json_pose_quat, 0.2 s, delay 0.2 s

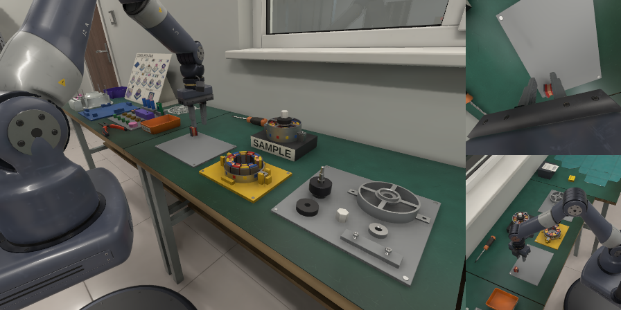R 474 289 72, 0 -1 -100, -99 -12 0, 30. Base. Camera 174 -464 343, 44 78 -45, 85 -52 -6
{"arm": {"position": [0.474, 0.289, 0.072], "rotation": [0.003, 0.748, -0.663, 0.001], "gripper": 0.030}, "base": [0.000, 0.000, 0.000]}

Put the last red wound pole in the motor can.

{"arm": {"position": [0.468, 0.342, 0.067], "rotation": [-0.001, 0.785, -0.620, 0.000]}}
